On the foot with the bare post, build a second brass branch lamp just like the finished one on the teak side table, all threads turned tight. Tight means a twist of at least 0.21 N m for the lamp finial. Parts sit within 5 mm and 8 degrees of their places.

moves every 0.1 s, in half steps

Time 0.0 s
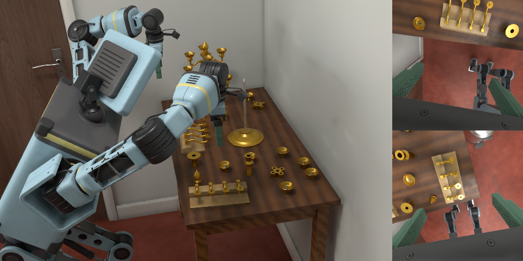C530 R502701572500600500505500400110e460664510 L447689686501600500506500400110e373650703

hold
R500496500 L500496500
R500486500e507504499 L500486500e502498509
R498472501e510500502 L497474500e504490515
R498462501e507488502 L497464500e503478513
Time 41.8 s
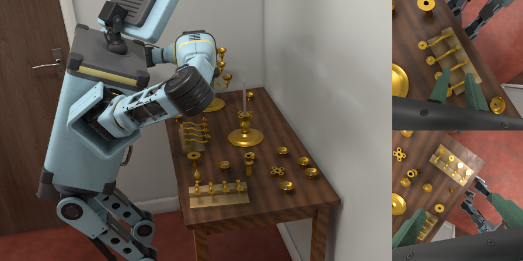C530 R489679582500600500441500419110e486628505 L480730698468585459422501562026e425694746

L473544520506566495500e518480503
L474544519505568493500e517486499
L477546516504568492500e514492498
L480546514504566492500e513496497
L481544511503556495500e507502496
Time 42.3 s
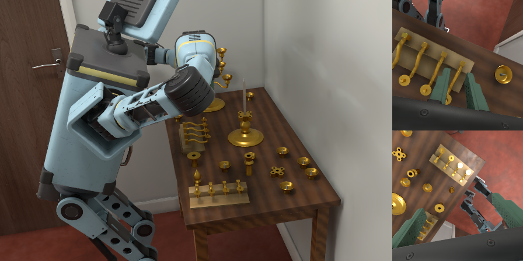C530 R489680582500600500441500419110e486629505 L473743703457589487473501596026e429691746

L484542506500536497500
L486534502499518498500
L493518501
L498502501502502499500
L500500500
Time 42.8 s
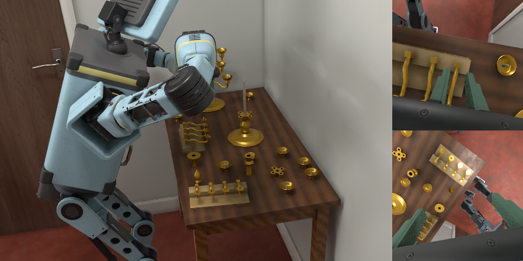C530 R489679582500600500441500419110e486628505 L471749704457590496491500600026e429693746

hold
L496510498
L487526497
L479542497
L475550498499500498500
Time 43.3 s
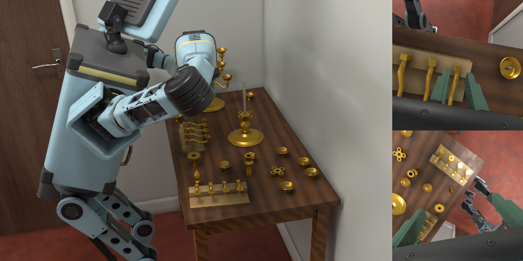C530 R489679582500600500441500419110e486628505 L469753703456590496491500600026e427694746

L477544498
L484530500
L492516499
L496508498
hold
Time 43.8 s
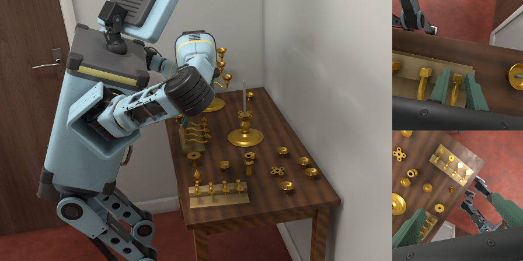C530 R489679582500600500441500419110e486628505 L465762703457590495491501600026e425696746

hold
L500500500500500500474
hold
hold
hold
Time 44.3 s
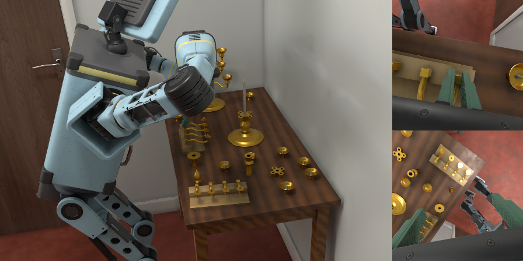C530 R489679582500600500441500419110e486628505 L465762703457590495491501600011e425696746

hold
hold
L500482500
L500466500
L503458500500498500500
L503458497500492500500
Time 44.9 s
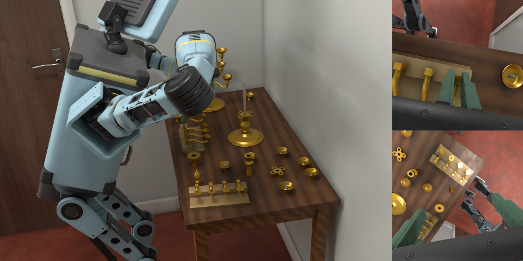C530 R489679582500600500441500419110e486628505 L465755702457590495490501599011e424694747

L512452495500474500500
L524448491500454500500
L541446487502440499500
L555446485502432499500
L565450485500428497500e513484503
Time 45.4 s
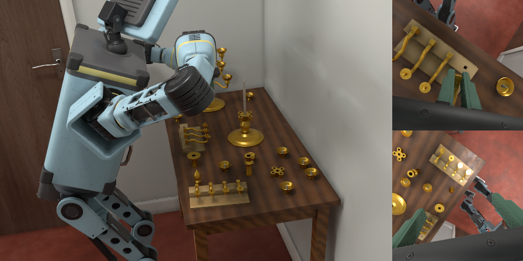C530 R489679582500600500441500419110e486628505 L475741699465591476444501583011e425690748

L571456485500428497500
L574462486502428499500
L577466486502428499500
L579470486502428499500
L581474488502428499500
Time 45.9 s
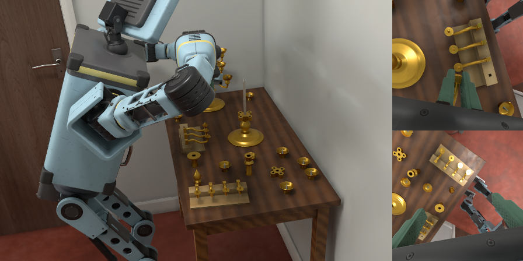C530 R489679582500600500441500419110e486629505 L495731695489591460404501530011e429688747

L583480488503428500500
L585484487503430500500
L584488485503428500500e533502486
L582494483503428500500e534502485
L581502482503428500500
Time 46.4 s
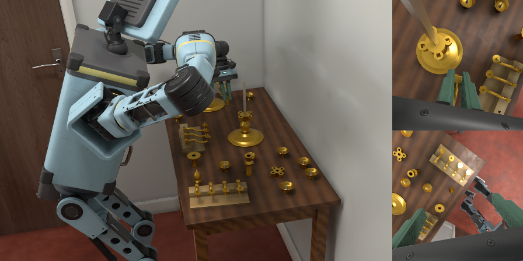C530 R489679582500600500441500419110e486628505 L515728691512591461404500471011e438690743

L576512479503432500500
L557516478502444499500
L537516482502458499500
L518512490500476500500
L505504496
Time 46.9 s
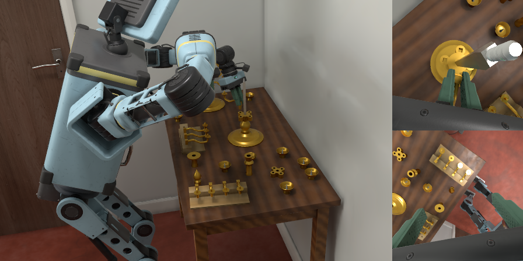C530 R489679582500600500441500419110e486629505 L529731686528591471427500431011e445693738

hold
hold
L498510501
L500520503503502500500
L501520502
L500512500
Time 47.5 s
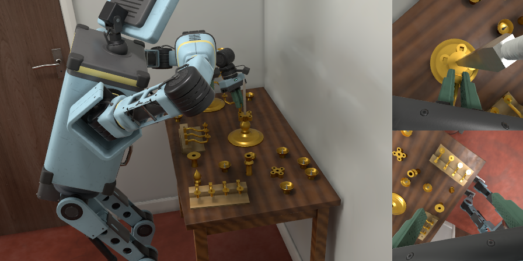C530 R489679582500600500441500419110e486629505 L529734687528592471426501432011e445694737

L500508500
L500508500
L500506500
hold
hold
hold
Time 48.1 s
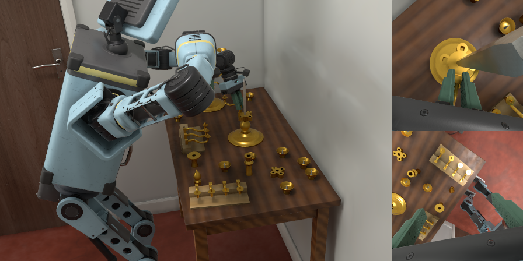C530 R489679582500600500441500419110e486629505 L529736687528592471427501432011e445695737

L500504500
L500510500
L500514500
L500514500
hold
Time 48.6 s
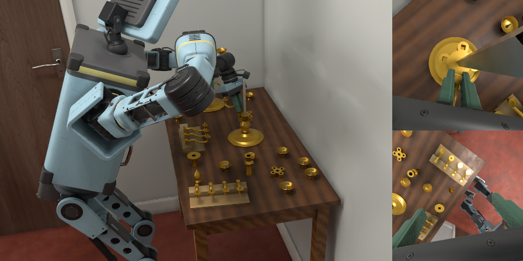C530 R489679582500600500441500419110e486629505 L529739687528592471427501432011e445696737

L500502500
hold
hold
L500500500500500500510
hold
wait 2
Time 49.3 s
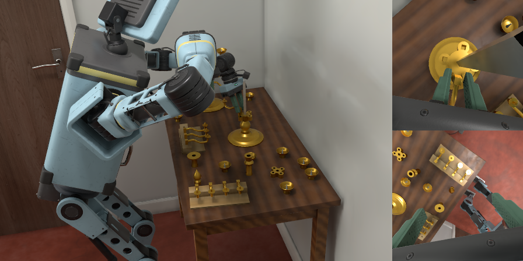C530 R489679582500600500441500419110e486629505 L529739687528592471426501432021e445696737

L495488504
L491466510
L484448516500504500500
L480442517499514498500
L467448514499532498500
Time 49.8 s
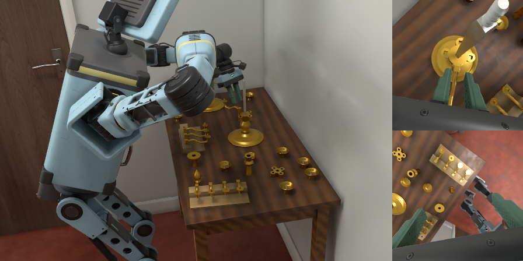C530 R489679582500600500441500419110e486629505 L525728690526591469422502438021e443692740

L454458510500552500500
L441476505498564501500e480478517
L435490500497568500500
L432502497497568500505
L431514495498568501500
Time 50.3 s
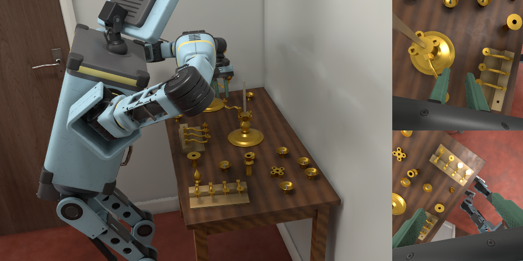C530 R489679582500600500441500419110e486628505 L508725691505591459400502492026e437688744

L432520494498568501500
L434524495498568501500
L435528497498568501500
L438532497498568501500
L442534499498568501500
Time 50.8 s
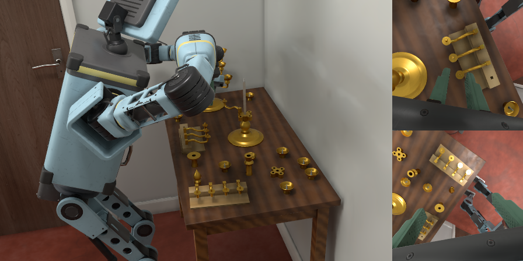C530 R489679582500600500441500419110e486628505 L491732690479591464415501553026e434690745

L443538498498568501500e502508496
L445540499498568501500e502510496
L447540502498568501500e503512495
L450542502498566501500e505514493
L456544503500566500500
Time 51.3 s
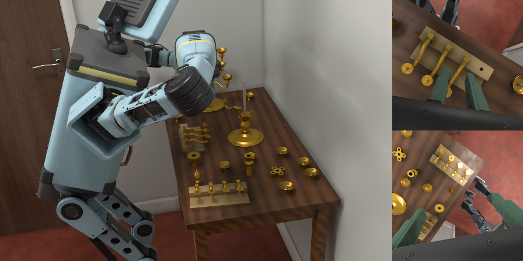C530 R489679582500600500441500419110e486628505 L477743691461590483462501593026e434693744

L463540502500558500500
L473532502501546502500
L483522501501530502500
hold
L498502501500502500500
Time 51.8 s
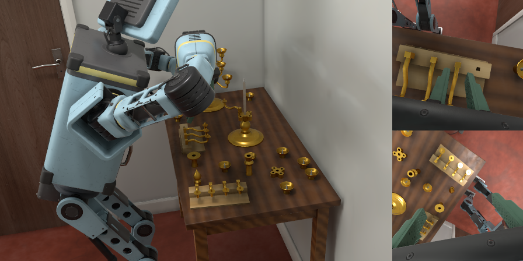C530 R489679582500600500441500419110e486628505 L472749691457590496491500600026e435696742

hold
hold
L492518499
L483538498
L477548498498500501500
L477548498
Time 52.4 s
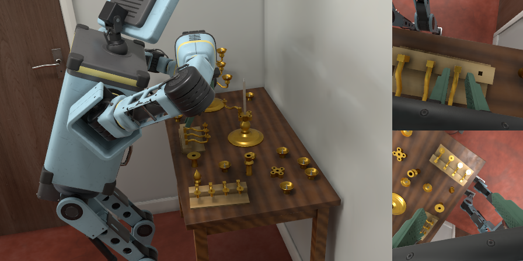C530 R489679582500600500441500419110e486628505 L469756691457590495491501600026e433698742

L480538498
L486524499
L494512499
hold
hold
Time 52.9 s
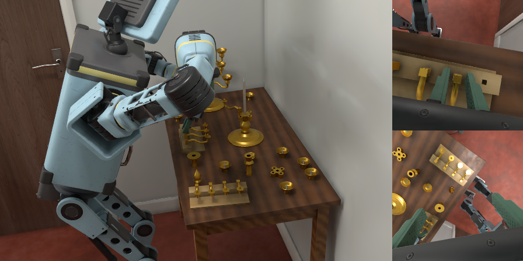C530 R489679582500600500441500419110e486628505 L466762690457590495491501600026e431700742

L500500500500500500474
hold
hold
hold
hold
hold
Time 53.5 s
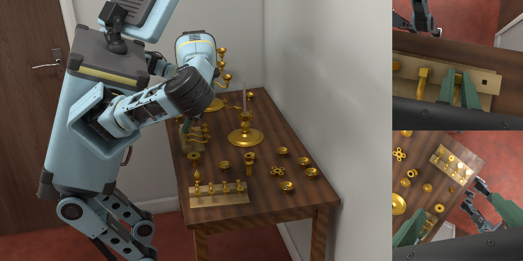C530 R489679582500600500441500419110e486628505 L466762690457590495491501600011e431700742

L500484500
L500466500
L500456500
L503454503
L512440514500496500500
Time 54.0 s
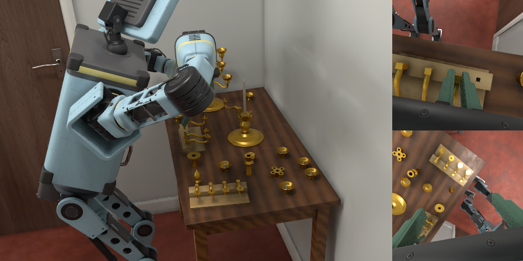C530 R489679582500600500441500419110e486628505 L466754691457590495491501600011e431697743

L520424527500490500500
L537414542502484499500e501450517
L553410552502480499500e508442516
L569414552500478497500e523438509
L579422549502476499500e535440502
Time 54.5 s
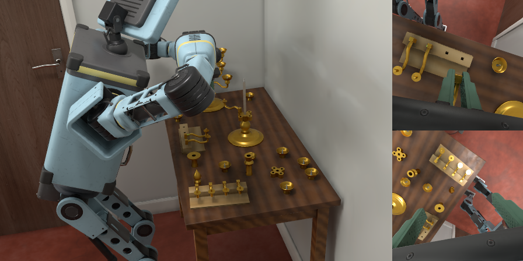C530 R489680582500600500441500419110e486628505 L479730703460591488474501597011e433684747

L593430543502476499500e552442491
L603442534500478497500e561446480
L613454523500478497500e574446467
L618466514503476497500e584458454
L622484497503476497500e592480439
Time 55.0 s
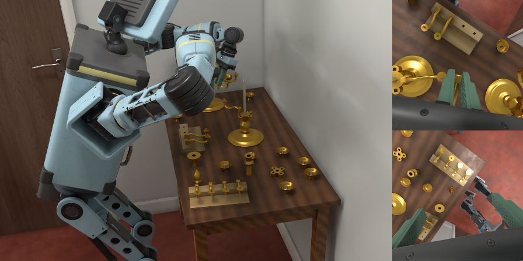C530 R489679582500600500441500419110e486628505 L509716709464591480453501588011e451670740

L622500481503476497500e595496424
L616518461503478497500e591504412
L606534443502478496500e583510405
L583556428503476497500e566522414
L560564422503478497500
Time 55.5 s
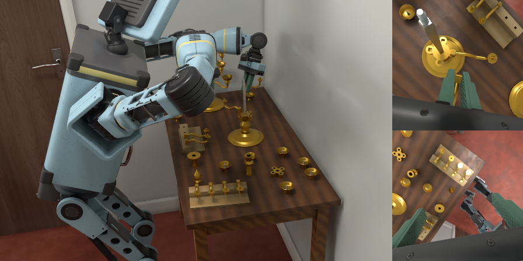C530 R489680582500600500441500419110e486629505 L536723696470592474435500576011e474671716

L528562430503486497500
L503548448
L494528471
hold
hold
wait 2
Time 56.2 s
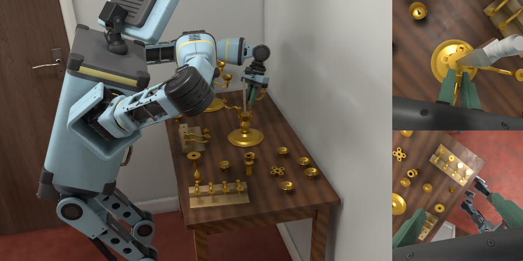C530 R489679582500600500441500419110e486629505 L537732687472592474432501573011e476677712

L498510501497500497500
L497520500496500495500
L498520501
L500514500499500498500
L500510500
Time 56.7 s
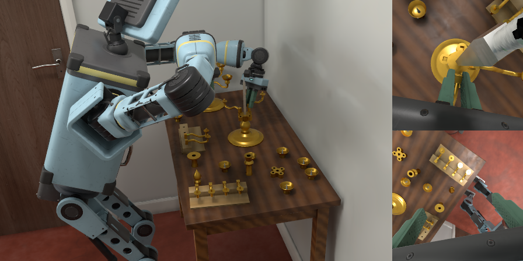C530 R489679582500600500441500419110e486629505 L537735687474592472432504573011e475679713

L500508500
L500504500
L500502500
hold
hold
L500506500
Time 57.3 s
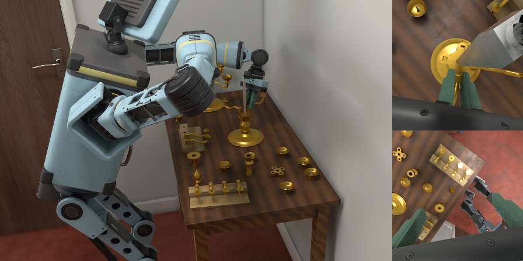C530 R489679582500600500441500419110e486629505 L537737687474592472432504573011e475680713

L500512500
L500514500
L500512500
hold
hold
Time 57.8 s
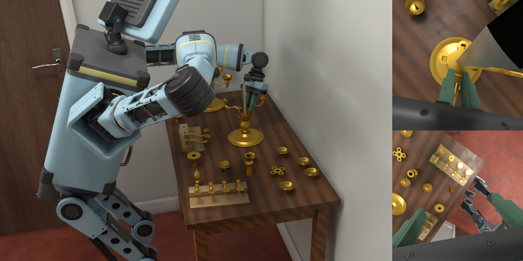C530 R489679582500600500441500419110e486629505 L537739687474592471432504573011e475681712

hold
L500502500500500500510
hold
hold
hold
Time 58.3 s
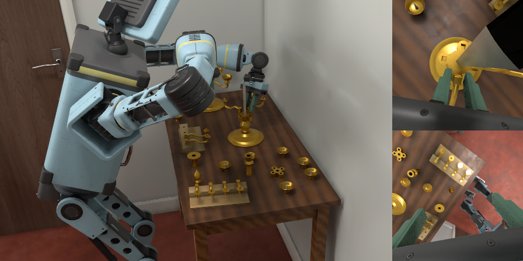C530 R489679582500600500441500419110e486629505 L537740687474592471432504573021e475681712

L501494502
L509474508
L514450517
L509434526500504500500
L494432539500510503500
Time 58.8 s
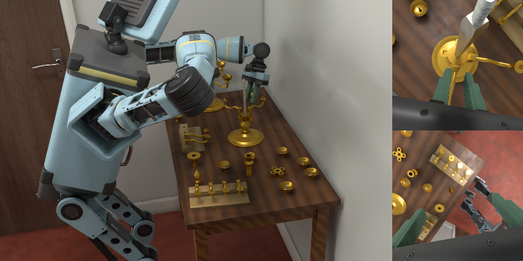C530 R489679582500600500441500419110e486629505 L539729691474592472434504575021e476677711

L457444554500518503500e470468551
L422460562500522503505e441478588
L398480556500524503500e420494598
L390494537500524503500e417502587
L384508513500524503500e415506576
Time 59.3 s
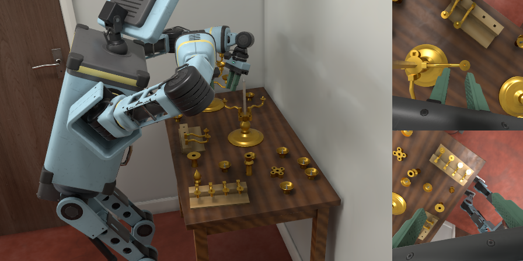C530 R489679582500600500441500419110e486628505 L516722704467592479450502587026e461672731

L381524492498524504500e419510562
L384536469498526504500e430514548
L391546453498526504500e446520532
L404554437499526506500e469524516
L414560428501526504500e487526503
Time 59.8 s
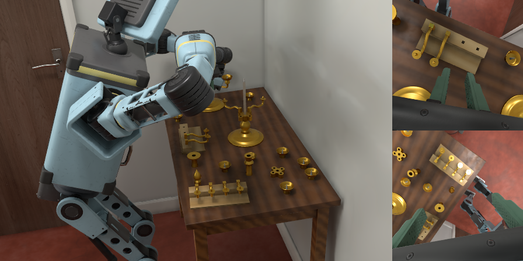C530 R489679582500600500441500419110e486628505 L487733694460591487472501596026e445676743

L426566424500526503500e502532493
L435568424500524503500e514536486
L449562441500520503500e516534484
L462552461498516501500e511528485
L480530483498508501500
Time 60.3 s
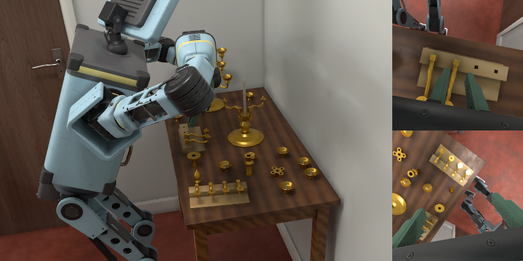C530 R489679582500600500441500419110e486628505 L473749679457590495490500600026e448685739

L492514494
hold
hold
L492516499
L482536497
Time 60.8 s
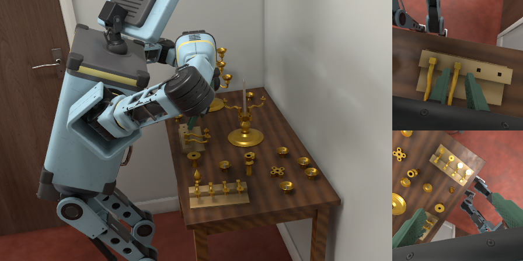C530 R489679582500600500441500419110e486628505 L472752678456590495490501600026e448686739

L476548496
L476548496
L480536498
L489522499
L496510501
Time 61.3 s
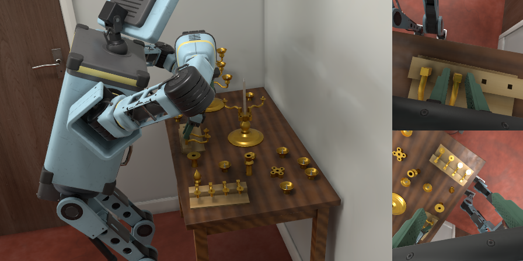C530 R489679582500600500441500419110e486628505 L467761678456590495490501600026e445691739

hold
L500500500
L499500498500500500474
hold
L500500500
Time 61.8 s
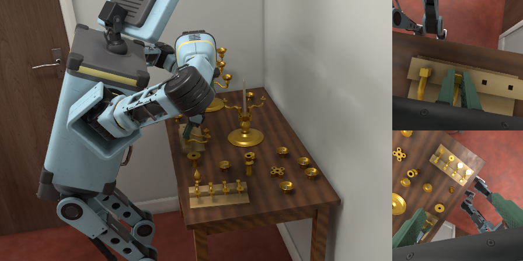C530 R489679582500600500441500419110e486628505 L467762678456590495490501600012e445691739

hold
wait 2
L500484500
L500468500
L502460499502498499500
L502462499500494500500
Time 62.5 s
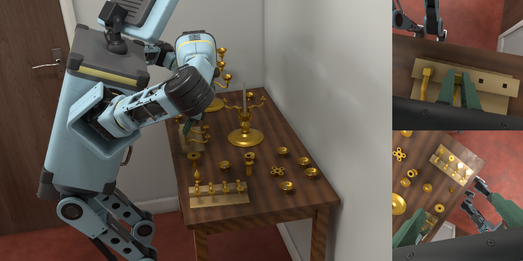C530 R489679582500600500441500419110e486628505 L467756678457590495490500599011e445689740

L504462499500474500500
L507464496500454500500e478476518
L515462493500440500500
L522460492502434499500
L526460491502430499500
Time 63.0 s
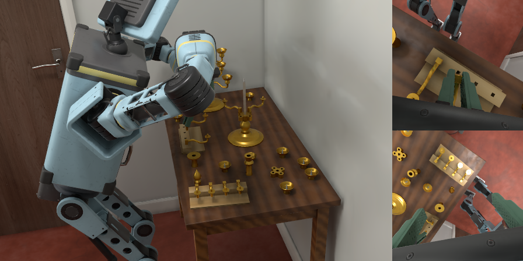C530 R489679582500600500441500419110e486628505 L470746676463590478450500586011e439683744

L529462491500430500500
L533464493500430500500
L536466493501430502500
L539468494501430502500e481480511
L542470494502430499500
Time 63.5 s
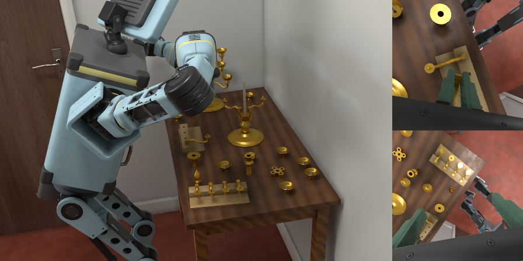C530 R489679582500600500441500419110e486628505 L479737674483590460407499538011e432679748

L542470494502430499500
L543472495501430502500
L546476496501430502500
L547478497501430502500
L547480497500430500500
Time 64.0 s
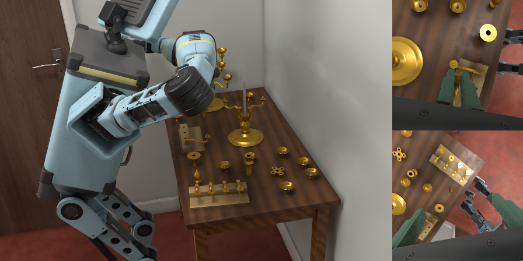C530 R489679582500600500441500419110e486628505 L491730673510590459403499474011e430677749

L550482498500428500500e517490496
L550486498501428502500
L550488500501430502500
L549490503501428502500
L549492503500428500500
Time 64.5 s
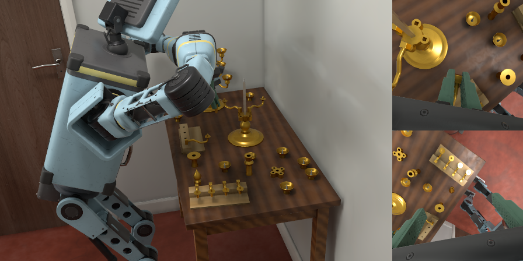C530 R489679582500600500441500419110e486629505 L504726672532591473440498420011e437676747

L549496503500428500500
L548500504498428501500
L546504506500428503500
L545506510500430503500e554506465
L543508511500428500500e552506462
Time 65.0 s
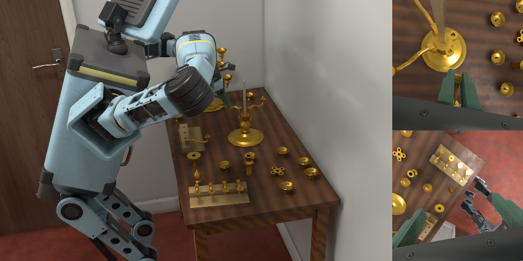C530 R489679582500600500441500419110e486629505 L517726674541591497501497400011e451679739

L543512514500428500500e551512458
L538518515498430501500e546516459
L534520519498432501500e541516461
L525516518500444500500e530512470
L516512513500458500500e521510478
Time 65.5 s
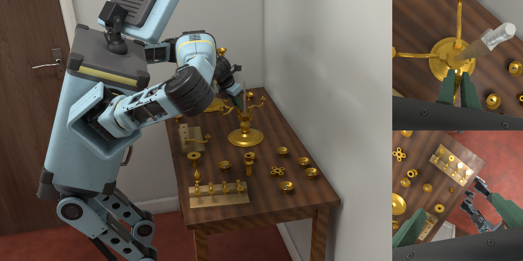C530 R489679582500600500441500419110e486628505 L527730678535591521559496420011e462683728

L506508508500476500500e509506490
hold
hold
hold
L500510500500500503500
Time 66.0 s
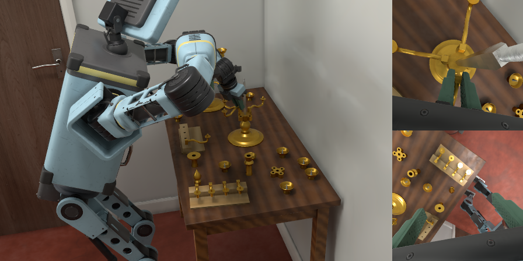C530 R489679582500600500441500419110e486629505 L528731679532591524568495426011e463684727

L503520500498500504500
L502520499498500504500
L500512500
L500508500
L500508500
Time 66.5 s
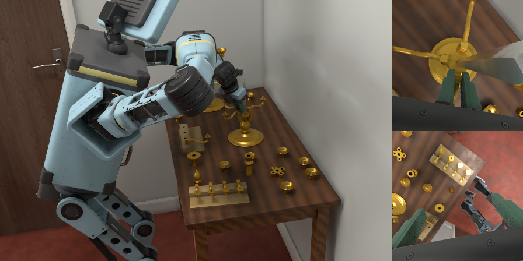C530 R489679582500600500441500419110e486629505 L528736679530592523568496426011e463686726

hold
hold
L500500500
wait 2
L500506500
L500512500
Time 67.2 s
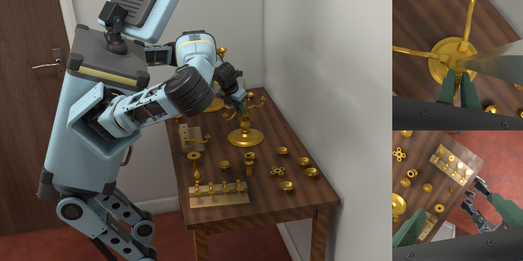C530 R489679582500600500441500419110e486629505 L528737679530592524568496427011e463686726

L500514500
L500512500
L500508500
hold
hold
L500502500500500500510
